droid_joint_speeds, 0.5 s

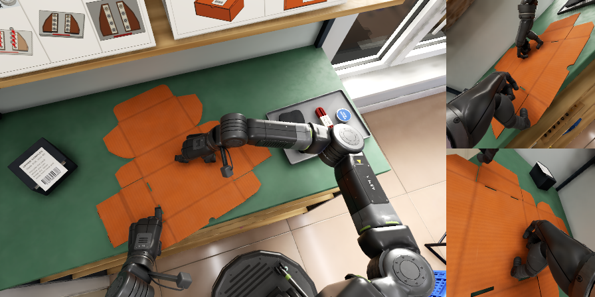R joints 85 33 -69 90 77 -65 -1, 579 -65 849, 2 -1 -100, 59 81 0, 30, tips 16 16 107, 16 78 107, 6 43 74, -10 40 66, -22 39 60. L joints 119 61 -108 130 63 -45 47, 461 137 891, 14 -11 -98, -80 58 -18, 29, tips 16 -16 107, 16 -78 108, 6 -44 74, -10 -40 66, -21 -39 59. Torso joints 177. Base. Camera 308 65 1652, 29 -26 -92, -61 -79 3

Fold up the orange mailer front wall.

[0.00, 0.00, 0.00, 0.00, 0.00, 0.00, 0.00, 0.65, 0.000, 0.000, 0.000, 0.000, 0.000, 0.000, 0.000, 0.000, 0.000, 0.000, 0.000, 0.000, 0.000, 0.000, 0.000, -0.04, -0.14, 0.08, 0.17, -0.32, -0.41, 0.67, 0.70, 0.000, 0.000, 0.000, 0.000, 0.000, 0.000, 0.000, 0.000, 0.000, 0.000, 0.000, 0.000, 0.000, 0.000, 0.000, 0.000, 0.000, 0.000, 0.000]
